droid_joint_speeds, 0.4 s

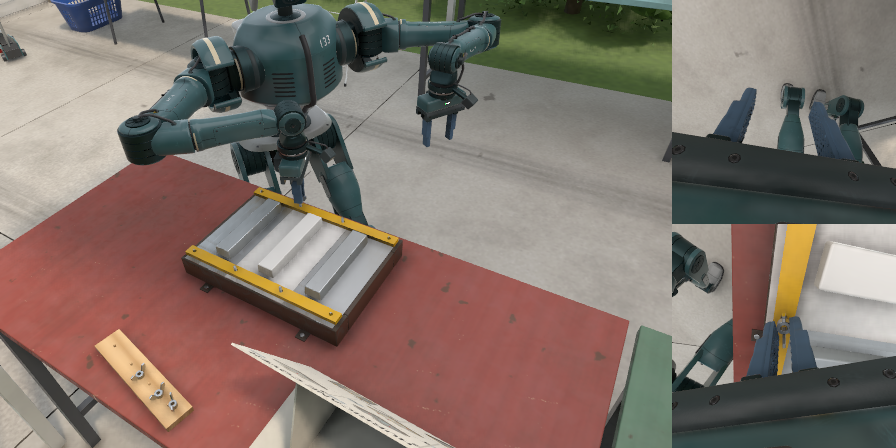R joints 93 45 -91 124 -88 90 25, 361 -145 96, 0 0 -100, 81 -59 0, 13. L joints 92 59 -81 120 96 -98 59, 387 235 144, 1 0 -100, -4 -100 0, 57. Torso joints 320. Base. Camera 1261 -474 842, -68 32 -66, 46 89 -5

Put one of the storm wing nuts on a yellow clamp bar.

[-0.06, 0.00, -0.01, -0.01, -0.06, -0.02, 0.80, 1.00, 0.00, 0.00, 0.00, 0.00, 0.00, 0.00, 0.00, 0.48, 0.000, 0.000, 0.000, 0.000]
